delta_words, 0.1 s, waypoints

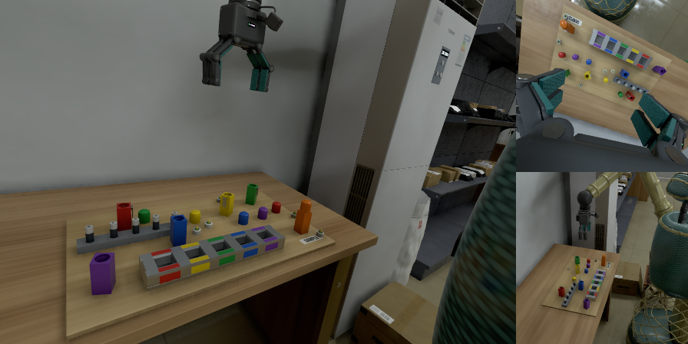R -45 5 577, 0 100 0, -75 0 -66, 112. Camera 355, 4 30 95, 99 -13 0

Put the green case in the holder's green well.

R right 2 down 6 away 5 tipaway 0 close 40
